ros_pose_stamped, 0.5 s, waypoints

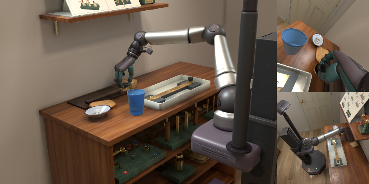R 596 69 93, 1 -1 -100, 20 98 0, 22, tips 15 29 124, 24 66 125, 6 65 125, -10 43 56, -22 42 51. Base. Camera -574 1205 642, 65 -68 -34, -73 -68 -3
pose: {position: {x: 0.5962, y: 0.0686, z: 0.0934}, orientation: {x: 0.098, y: 0.995, z: -0.003, w: 0.006}}
gripper: {position: 0.0217}
thumb: {thumb_x: 0.0149, thumb_y: 0.0288, thumb_z: 0.1239}
index: {index_x: 0.0236, index_y: 0.0658, index_z: 0.1255}
middle: {middle_x: 0.0065, middle_y: 0.0652, middle_z: 0.1251}
ring: {ring_x: -0.0100, ring_y: 0.0430, ring_z: 0.0557}
little: {little_x: -0.0219, little_y: 0.0416, little_z: 0.0506}
base: {forward: 0.0000, left: 0.0000, turn_left: 0.000}

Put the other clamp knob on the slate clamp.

pose: {position: {x: 0.5168, y: 0.0210, z: 0.0892}, orientation: {x: -0.300, y: 0.954, z: 0.000, w: 0.000}}
gripper: {position: 0.0069}
thumb: {thumb_x: 0.0174, thumb_y: 0.0439, thumb_z: 0.1197}
index: {index_x: 0.0224, index_y: 0.0578, index_z: 0.1233}
middle: {middle_x: 0.0062, middle_y: 0.0590, middle_z: 0.1225}
ring: {ring_x: -0.0104, ring_y: 0.0425, ring_z: 0.0559}
little: {little_x: -0.0212, little_y: 0.0408, little_z: 0.0511}
base: {forward: -0.0003, left: 0.0003, turn_left: 0.000}
